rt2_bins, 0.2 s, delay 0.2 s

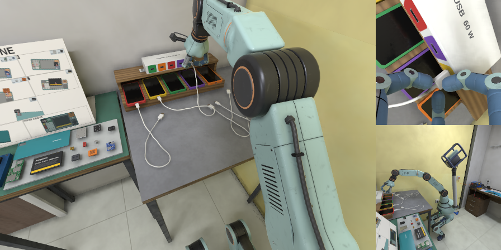R 722 -95 127, 47 -1 -88, 44 -86 25, 16, tips 0 -17 132, 12 7 130, -14 8 132. Base. Head -22 47. Camera 95 180 466, 63 -26 -73, -38 -92 0

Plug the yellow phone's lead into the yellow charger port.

0 127 128 128 128 125 127 219 128 128 128 129 128 129 128 128 128 128 128 128 128 128
